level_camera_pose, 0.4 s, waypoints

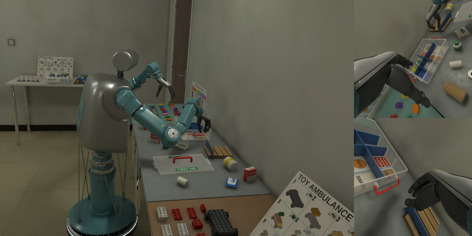R 204 599 1672, 1 100 2, 83 -2 55, 16, tips 15 31 124, 21 63 125, 4 62 125. L -56 465 1982, 0 100 0, -98 1 20, 96, tips 15 12 123, 21 -106 124, 4 -106 125. Base. Camera 1482, 2 30 95, 100 -7 0
R551650668501600502583498555016t500500500i500500500m500500500 L486616746500600500402501520096t500500500i500500500m500500500 B500500500

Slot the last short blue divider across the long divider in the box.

R560651646501600500599499512016m500499500
